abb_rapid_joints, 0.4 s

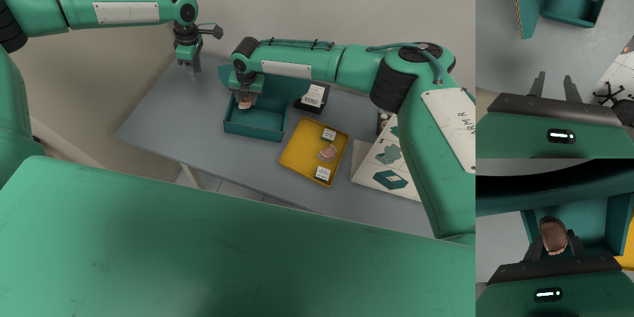R joints 84 0 -105 67 82 -70 71, 650 99 114, 15 1 -99, 1 -100 0, 52. L joints 97 43 -109 89 95 -75 -45, 650 279 201, 0 0 -100, -100 -1 0, 40. Torso joints 716. Base. Camera 118 16 686, 44 9 -89, 21 -98 0
T_ROB_R: MoveAbsJ [83.8,-0.4,-105.4,67.4,81.8,-70.0,70.6], vmax, fine, tool0;
T_ROB_R: g_MoveTo 52.1;
T_ROB_L: MoveAbsJ [96.6,43.5,-109.3,88.9,95.0,-75.1,-45.4], vmax, fine, tool0;
T_ROB_L: g_MoveTo 39.6;
Set_torso [716.1];
Set_base [0.0,0.0,0.0];

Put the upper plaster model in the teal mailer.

T_ROB_R: MoveAbsJ [76.6,-3.8,-108.8,57.3,79.6,-64.1,67.4], vmax, fine, tool0;
T_ROB_R: g_MoveTo 49.2;
T_ROB_L: MoveAbsJ [96.5,43.5,-109.3,88.9,94.9,-75.0,-45.3], vmax, fine, tool0;
Set_torso [717.4];
Set_base [-0.1,-0.1,0.0];
